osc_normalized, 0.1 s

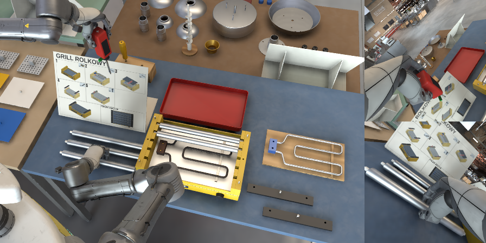R 405 217 20, 14 6 -99, 91 38 16, 23, tips 15 31 134, 24 71 135, 7 71 135, -11 70 131. L 643 297 466, 0 0 -100, -100 0 0, 36, tips 14 -24 134, 26 -75 135, 6 -76 135, -11 -47 60. Base. Camera 146 -482 1280, 41 36 -84, 61 -79 -4

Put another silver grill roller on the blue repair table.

[0.000, 0.000, 0.000, 0.000, 0.000, 0.000, 0.41, -0.003, -0.019, 0.002, 0.000, 0.015, 0.000, 0.000, 0.014, 0.000, 0.000, 0.014, 0.000, 0.000, 0.000, 0.000, 0.000, 0.000, 0.000, 0.60, 0.000, 0.000, 0.000, 0.000, 0.000, 0.000, 0.000, 0.000, 0.000, 0.000, 0.000, 0.000, 0.000, 0.000, 0.000]
